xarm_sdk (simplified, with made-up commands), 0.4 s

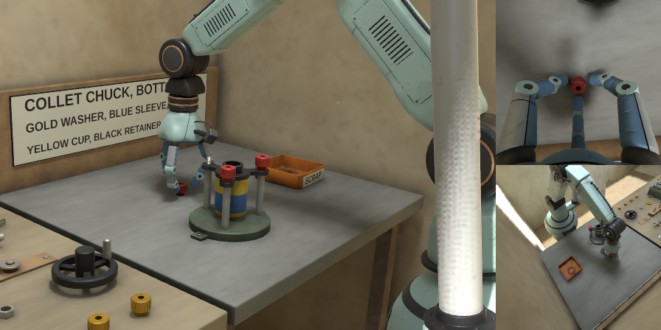R 511 57 27, 0 0 -100, 63 78 0, 39, tips 0 -27 146, 24 13 147, -24 13 146. Base. Camera -314 936 434, 57 -77 -29, -79 -61 6
arm.set_servo_cartesian([510.9, 57.0, 27.4, -180.0, -0.3, 141.1])
arm.set_gripper_position(233)
arm.move_thumb(0.0, -27.4, 146.4)
arm.move_index(23.9, 13.5, 146.5)
arm.move_middle(-24.0, 13.4, 146.4)
base.move(0.0, 0.0, 0.0)

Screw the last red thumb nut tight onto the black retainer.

arm.set_servo_cartesian([510.6, 57.1, 22.7, -180.1, -0.2, 141.1])
arm.set_gripper_position(201)
arm.move_thumb(0.0, -22.4, 146.4)
arm.move_index(19.9, 11.5, 146.5)
arm.move_middle(-20.0, 11.4, 146.4)
base.move(-0.1, 0.0, 0.0)
